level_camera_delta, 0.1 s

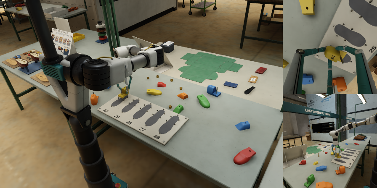R -197 876 1337, -2 100 -2, -66 -2 -75, 41, tips 0 -24 199, 26 15 199, -23 14 199. Base. Camera 954, -5 57 82, 100 10 0

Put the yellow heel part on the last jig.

R487513510500496500485t500505499i479494494m519496494 B500500500
